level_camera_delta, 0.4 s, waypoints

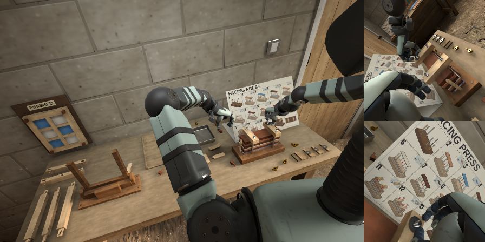R 376 624 735, 0 100 1, -11 -1 99, 6, tips 14 25 90, 15 52 91, 5 36 57, -9 35 50. L 134 560 659, 0 100 0, -94 0 -33, 41, tips 13 -12 105, 20 -66 105, 5 -66 105, -8 -34 55. Base. Camera 779, -7 61 79, 99 12 0

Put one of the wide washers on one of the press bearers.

R500508500500500500496t500504501i500495501m500500506r500499505 L500500500500500500501t500500500i500500500m500500500r500500500 B500500500
